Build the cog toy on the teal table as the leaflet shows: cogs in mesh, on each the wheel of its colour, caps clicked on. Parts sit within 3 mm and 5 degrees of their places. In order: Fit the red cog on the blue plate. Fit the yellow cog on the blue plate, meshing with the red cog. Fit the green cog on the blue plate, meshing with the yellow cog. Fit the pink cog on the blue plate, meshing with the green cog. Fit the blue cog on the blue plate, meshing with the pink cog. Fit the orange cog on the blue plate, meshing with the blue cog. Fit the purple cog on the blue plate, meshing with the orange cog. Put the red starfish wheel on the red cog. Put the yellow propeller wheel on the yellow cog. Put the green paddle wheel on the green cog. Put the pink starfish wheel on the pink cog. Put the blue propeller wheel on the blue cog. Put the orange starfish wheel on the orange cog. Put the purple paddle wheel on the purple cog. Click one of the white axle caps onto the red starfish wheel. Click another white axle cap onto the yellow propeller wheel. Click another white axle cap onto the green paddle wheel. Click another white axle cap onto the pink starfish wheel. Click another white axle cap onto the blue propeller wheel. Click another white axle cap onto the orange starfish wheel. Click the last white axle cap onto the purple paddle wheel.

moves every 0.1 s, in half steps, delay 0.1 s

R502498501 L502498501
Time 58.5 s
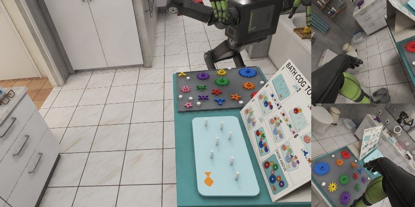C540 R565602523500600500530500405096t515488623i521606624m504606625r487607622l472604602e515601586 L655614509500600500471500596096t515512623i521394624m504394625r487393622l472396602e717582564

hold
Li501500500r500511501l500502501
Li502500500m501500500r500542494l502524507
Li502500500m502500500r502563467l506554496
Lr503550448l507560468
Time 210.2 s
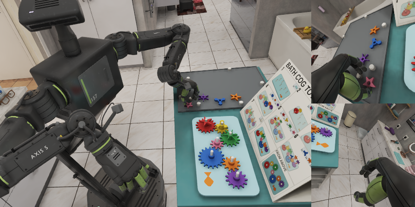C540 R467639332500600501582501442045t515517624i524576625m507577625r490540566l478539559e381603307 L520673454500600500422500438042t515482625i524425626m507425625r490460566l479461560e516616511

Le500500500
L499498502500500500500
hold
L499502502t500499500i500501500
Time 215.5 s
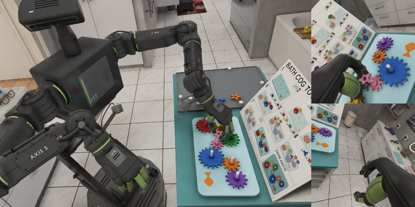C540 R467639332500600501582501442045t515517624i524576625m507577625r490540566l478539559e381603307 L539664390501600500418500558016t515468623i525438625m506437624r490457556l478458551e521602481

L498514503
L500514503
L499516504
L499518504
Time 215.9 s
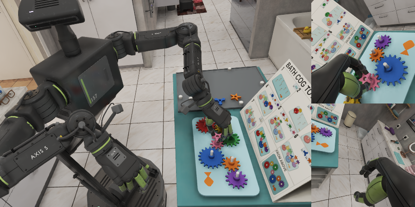C540 R467639332500600501582501442045t515517624i524576625m507577625r490540566l478539559e381603307 L539667390500600500418500558016t515468623i525438625m506437624r490457556l478458551e521604480

L499518502
L499516502t502484495i497511496
L498510503499500502500
hold
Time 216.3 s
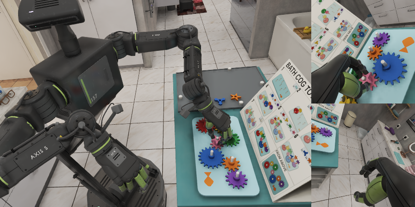C540 R467639332500600501582501442045t515517624i524576625m507577625r490540566l478539559e381603307 L539671390500600500418500558016t515468623i524438625m506437624r490457556l478458551e521607480

hold
Lt501488497i499508498m500506498
Lt500496499i499503499m500502499
Lt500501500i500499500m500499500
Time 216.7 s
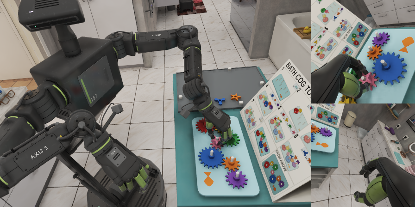C540 R467639332500600501582501442045t515517624i524576625m507577625r490540566l478539559e381603307 L539672390500600500418500558016t515469624i524438625m506437624r490457556l478458551e521607480

L500498503t500503500i500497500m500497500
Lt500505500i500495500m500495500
L500496503t500518500i501482500m500482500r500502504l500502504
L499488502i500479499m501479500r500501503l500501503
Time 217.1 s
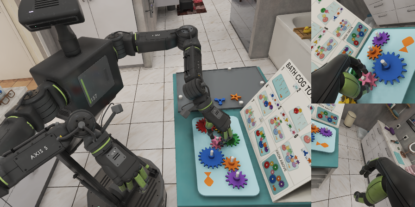C540 R467639332500600501582501442045t515517624i524576625m507577625r490540566l478539559e381603307 L539672390500600500418500558025t515473624i525433625m506433624r490457556l478458551e521607480

L499476504t500512500i499485499r500502507l501502506e499480502
L503458515i499497500m500497501r500501504l501500503
L506446531i499503501m500503501r500500504l500500503
L516452561r500500502l500500502
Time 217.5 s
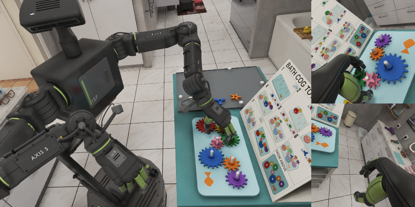C540 R467640332500600501582501442045t515517624i524576625m507577625r490540566l478539559e381604307 L539665392500600500418500557057t515488624i524416625m506415625r490459563l479460557e521604482

L522474589r500500502
L526494602r500500502e488496595
L525510604r500500502l500500501
L527518605500502500500r500501501
